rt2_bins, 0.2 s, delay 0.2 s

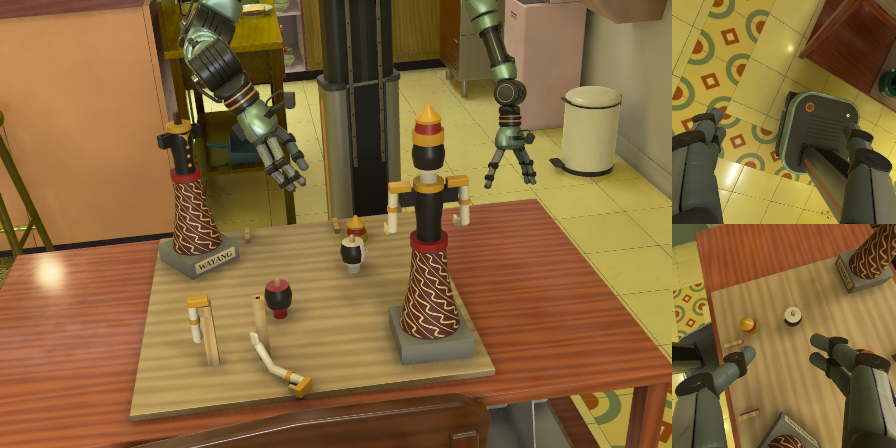R 536 -364 1019, 24 47 -85, 89 -46 0, 60, tips 0 -41 146, 12 37 146, -12 36 147. L 107 339 679, 29 -13 -95, 16 -97 19, 126, tips 0 75 145, 12 -74 147, -12 -74 147. Base. Camera 1757 -692 1571, -84 27 -46, 34 94 -6

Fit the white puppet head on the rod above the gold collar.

0 139 140 107 142 119 115 140 128 127 128 128 130 128 128 130 128 128 128 128 128 128 128 0 128 128 128 128 128 128 128 128 128 128 128 128
